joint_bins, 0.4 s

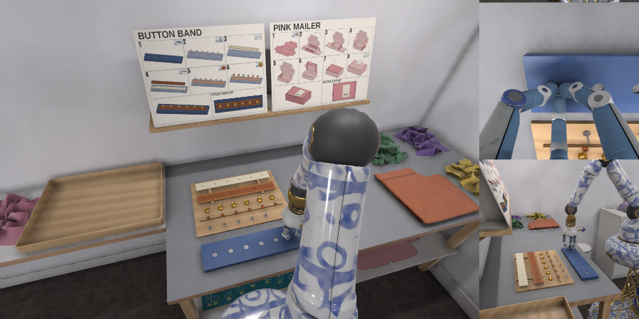R joints 25 31 0 125 -1 25 -84, 393 -156 37, -1 0 -100, 51 86 -1, 2, tips 0 -10 146, 7 4 147, -7 4 147. Torso joints 496. Base. Head -15 41. Camera 21 130 768, 73 -19 -66, -26 -97 0

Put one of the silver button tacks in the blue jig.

128 128 128 128 128 128 128 18 128 125 128 131 131 128 125 130 128 128 128 128 128 128 128
